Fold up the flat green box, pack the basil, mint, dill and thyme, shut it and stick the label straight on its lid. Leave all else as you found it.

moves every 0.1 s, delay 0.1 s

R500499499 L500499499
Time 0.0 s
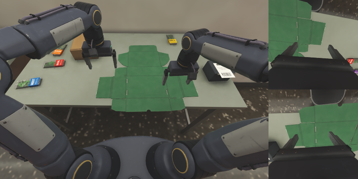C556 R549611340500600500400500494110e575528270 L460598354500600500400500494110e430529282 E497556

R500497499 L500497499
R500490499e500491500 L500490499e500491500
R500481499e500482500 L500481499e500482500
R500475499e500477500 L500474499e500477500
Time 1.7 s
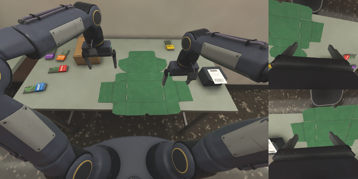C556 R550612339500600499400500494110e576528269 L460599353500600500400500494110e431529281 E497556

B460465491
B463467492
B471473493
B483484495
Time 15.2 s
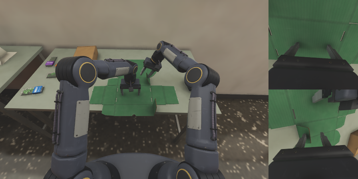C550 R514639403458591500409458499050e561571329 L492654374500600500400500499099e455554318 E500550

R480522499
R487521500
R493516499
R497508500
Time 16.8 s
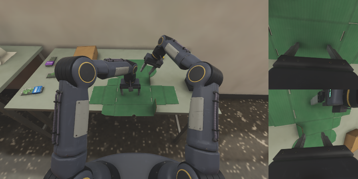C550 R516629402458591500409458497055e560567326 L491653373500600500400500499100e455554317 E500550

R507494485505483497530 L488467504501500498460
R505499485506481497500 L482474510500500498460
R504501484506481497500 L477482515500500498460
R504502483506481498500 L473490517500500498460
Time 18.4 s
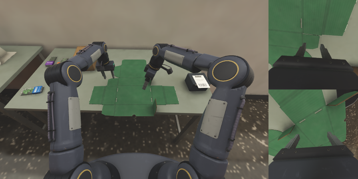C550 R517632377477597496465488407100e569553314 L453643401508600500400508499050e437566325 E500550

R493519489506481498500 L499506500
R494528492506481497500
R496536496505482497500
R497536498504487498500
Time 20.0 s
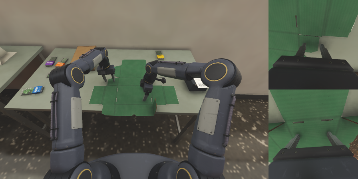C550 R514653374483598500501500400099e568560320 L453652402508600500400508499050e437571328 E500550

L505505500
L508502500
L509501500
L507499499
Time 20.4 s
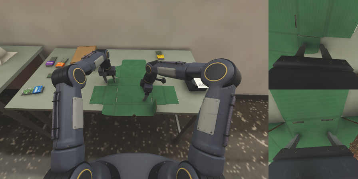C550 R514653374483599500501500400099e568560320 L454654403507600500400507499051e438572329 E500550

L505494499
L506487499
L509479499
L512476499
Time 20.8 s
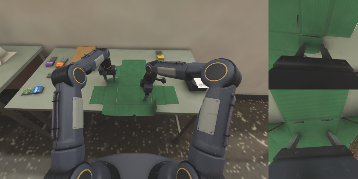C550 R514653374483599500501500400099e568560320 L455652402507600500400507499051e439571328 E500550

L517474499
L518478499500501497500
L507490499500501491500
L492504499500500485500
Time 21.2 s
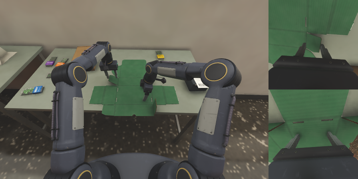C550 R514653374483599500501500400099e568560320 L459641403509600500400509500051e441568327 E500550

L481512499500500482500
L480512500500500482500
L488513500500500483500
L500514499500500486500
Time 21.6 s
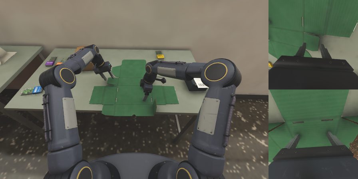C550 R514653374483599500501500400099e568560320 L452646403533595500406533499050e429571326 E500550

L509511499500500491500
L513504499
L514490499
L513478500
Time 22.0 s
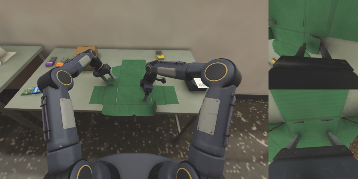C550 R514653374483599500501500400099e568560320 L456650402543590500410543500050e424576327 E500550

L517473500
L522474500
L528480499
L531486499
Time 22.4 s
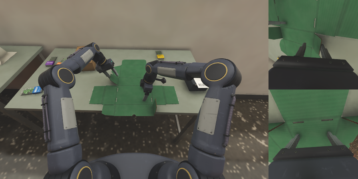C550 R514653374483599500501500400099e568560320 L463639403543591500409543499050e428571326 E500550

L534493499
L534500499
L534508499
L530514499
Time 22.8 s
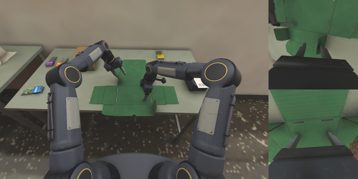C550 R514653374483599500501500400099e568560320 L477637403542591500409542499050e435569327 E500550

L525519499
L520523499
L513521500
L507515500
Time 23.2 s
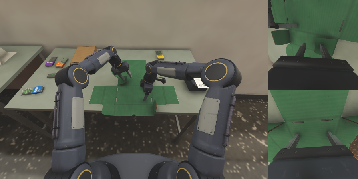C550 R514653374483598500501500400099e568560320 L486644402542591500409542499050e440573329 E500550

L503507500
L500500499
L495486499
L489471499
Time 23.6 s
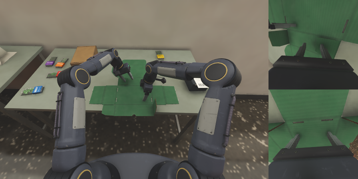C550 R514653374483598500501500400099e568560320 L488648402542591500409542499050e441574330 E500550

L481459500
L476457499
L470462492500500502500e483482488
L468473482500500504500
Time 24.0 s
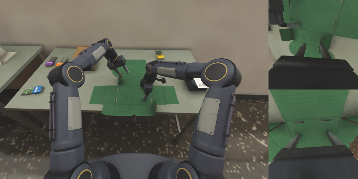C550 R514653374483598500501500400099e568560320 L479632402542591501409542499050e438568327 E500550

L465486472500500506500
L465497464500500507500
L467504460499500508500
L472506458499500508500
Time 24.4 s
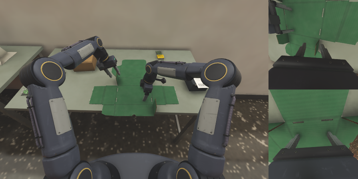C550 R514654374483599500501500400099e568560320 L465627390535594501406535499050e429556317 E500550

L478509454500500509500
L484512452500501509500
L489514452499501509500
L491515450499500509500
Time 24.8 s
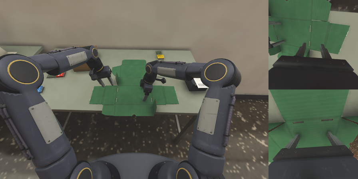C550 R514654374483599500501500400099e568560320 L457632371523597501403523500050e424545303 E500550

L492515450500500510500
L492518452500500509500
L494526459499500506500
L496532467499500503500
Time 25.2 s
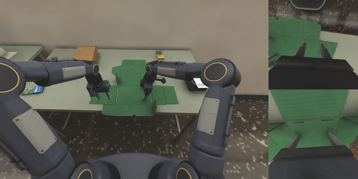C550 R514654374483599500501500400099e568560321 L453639351510599501401510499050e424537291 E500550

L499523481
hold
hold
hold
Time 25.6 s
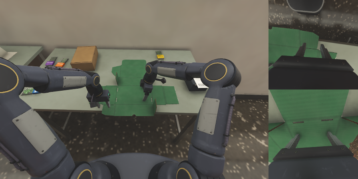C550 R514654374483599500501500400099e568560321 L453647345509600500400509499050e424537291 E500550

L502511497
L503521496
L503521496500499500500
L503512499
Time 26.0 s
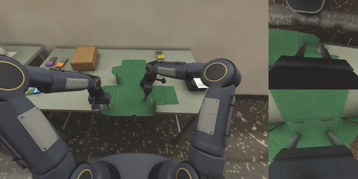C550 R514654374483599500501500400099e568560321 L453652344508600500400508499050e425538293 E500550

L505505499
L508502499
L508501499
L506499499
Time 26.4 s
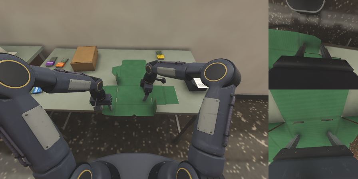C550 R514654374483599500501500400099e568560321 L455654344507600500400507498051e426539295 E500550

L506494500
L506487500
L509480500
L512476500
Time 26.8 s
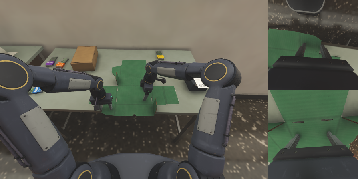C550 R514654374483599500501500400099e568560321 L456651343507600500400507498051e427538294 E500550

L517475500
L518477500501501497500
L507491501501501491500
L491505501500500485500
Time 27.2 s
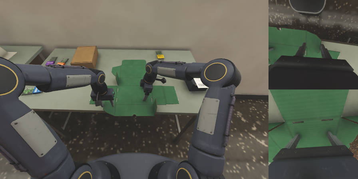C550 R514654374483599500502500400099e568560321 L460641343509600500400509499051e427535289 E500550

L481512501500500482500
L480512500501500482500
L488513499501500483500
L499515499500500485500
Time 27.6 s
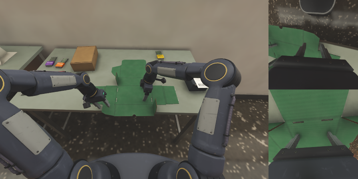C550 R514654374483599500502500400099e568560321 L453645344529596500404529499050e417538288 E500550

L509511499500500491500
L513504500
L515490499
L514478500
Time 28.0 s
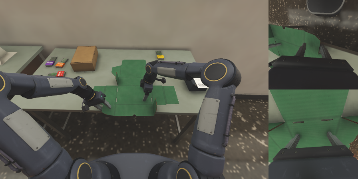C550 R514654374483599500502500400099e568560321 L456650343543590501410543499050e412542290 E500550

L518473500
L522475500
L527480499
L532485499
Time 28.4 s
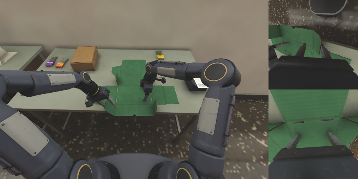C550 R514654374483599500502500400099e568560321 L464639344542591501409542499050e416538287 E500550

L534493499
L535499500
L534507500
L531514500
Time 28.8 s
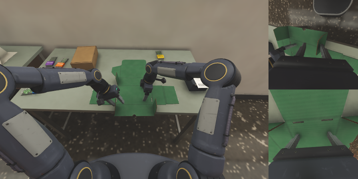C550 R514654374483599500502500400099e568560321 L476637344542591501409542499050e421537289 E500550

L525520499
L519523499
L513520499
L507515499
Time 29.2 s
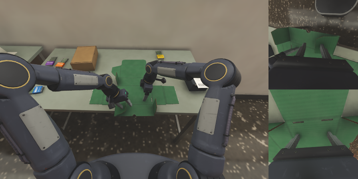C550 R514654374483599500502500400099e568560321 L487645344542591501409542499050e426540297 E500550

L503508499
L500500500
L495486500
L488473500500500500468
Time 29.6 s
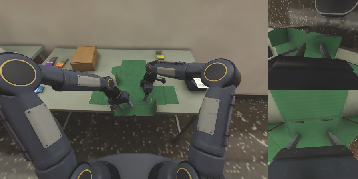C550 R514654374483599500502500400099e568560321 L488648344542591501409542499050e427541300 E500550

L477474498501500501500
L469484497503500504500
L473497495506499508500
L482502494509498512500
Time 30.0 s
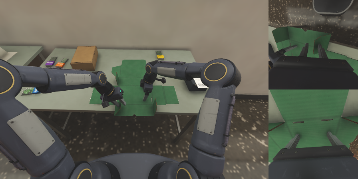C550 R514654374483599500502500400099e568560321 L478639343539592504408539499026e423537291 E500550

L488505493510497514500
L489506493511497514500
L489506492511498514500
L488506492511498514500
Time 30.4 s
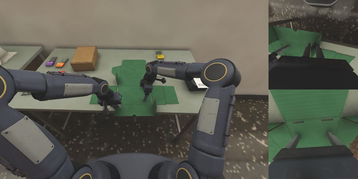C550 R514654374483599500502500400099e568560321 L473642340520596519402520500018e428532283 E500550

L488506492511498515500e520493489
L489505493511498513500
L493502497507498508500
L497501499
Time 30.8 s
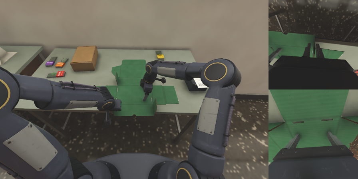C550 R514653374483599500502500400099e568560321 L468644337501594533400502500018e435529279 E500550

hold
L500500499500500500482
hold
hold
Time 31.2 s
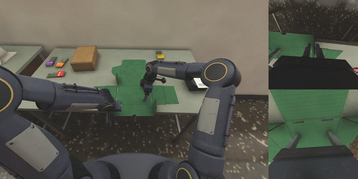C550 R514653374483599500502500400099e568560321 L468644337500594534400500499018e437528278 E500550

hold
hold
hold
L500500500
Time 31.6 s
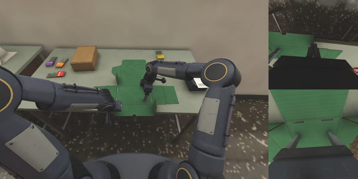C550 R514653374483599500502500400099e568560321 L468644337500594534400500499002e437528278 E500550

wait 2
L499492510492500500506
L499484520484500500500
L500481529481499500500
L502483532482499499500
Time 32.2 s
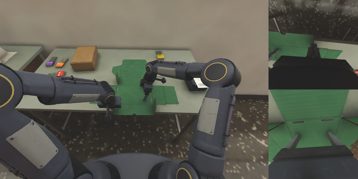C550 R514653375483598500501500400099e568560321 L467641340499598521400499499002e435530282 E500550

L503490532482499498506
L503496534482499498500
L503504535482499499500
L502512534482499499500
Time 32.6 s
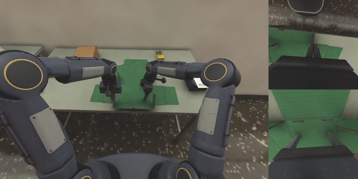C550 R514653375483599500500500400099e568560321 L467636352500600493400500500004e437537297 E500550

L502519530481499500500
L502523525482499500500
L502520515489499500500
L501514505496499500500
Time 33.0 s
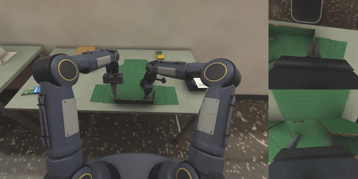C550 R514653375483599500500500400099e568560320 L467640365500594466400500500003e443554318 E500550

L501509499
hold
hold
hold
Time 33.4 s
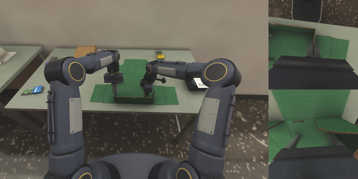C550 R514653375483598500500500400099e568560320 L467643367500593463400500499003e444558321 E500550

L500500499500500500500
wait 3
L500500499500500500540
L501502498500500500540
L501504497499499500540
L501505496499499500540
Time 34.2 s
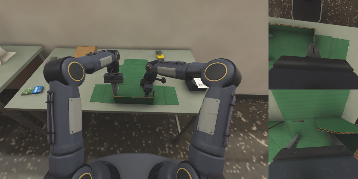C550 R514653374483598500500500400099e568560320 L467643367500593463400500499003e444557320 E500550

L500502498500500500530
hold
hold
hold
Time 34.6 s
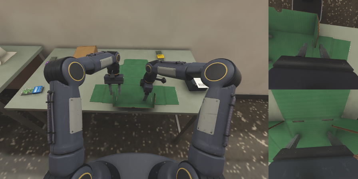C550 R514653374483598500500500400099e568560320 L468644366500593463400500499045e444558320 E500550

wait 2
L500499500
hold
L500498501
L499498517507500500500
L498499537515500500500
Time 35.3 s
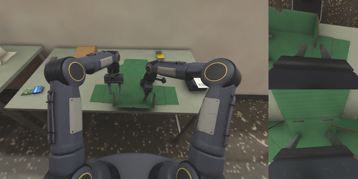C550 R514653374483598500500500400099e568560320 L468644367500593463400500499048e444558320 E500550

L498499547519500500500
L498499550520500500500
L499500550521500500500
L500500551521500500468
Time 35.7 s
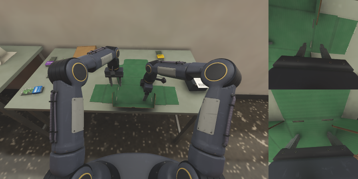C550 R514653374483598500500500400099e568560320 L467643387500599489400500499048e445559322 E500550

L501500552521500500500
L502501549520500500500
L502501534515500500500
L502500515
